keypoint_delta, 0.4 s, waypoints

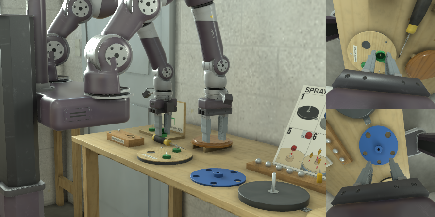R 159 319 1356, 0 100 0, -88 0 -47, 48. L 1 364 1635, 0 100 -1, 80 1 60, 29. Base. Camera 447, 0 17 99, 100 -1 0

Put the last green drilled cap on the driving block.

R499500500 L372487612495501498504501505
